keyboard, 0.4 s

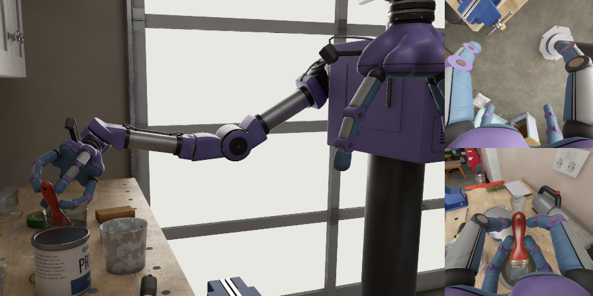R -386 253 926, -16 40 -90, -65 64 40, 43, tips 0 -34 178, 34 0 178, 2 28 178, -28 -1 178. L 260 101 598, 0 100 0, -43 0 90, 195, tips 0 110 179, 110 0 179, 0 -110 179, -110 0 179. Camera 420, 0 15 99, 100 0 0

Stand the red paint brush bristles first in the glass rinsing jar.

R> d3 r12 w15 z24 thumb 0 -8 0 index 9 0 0 middle -1 14 1 ring -15 1 1
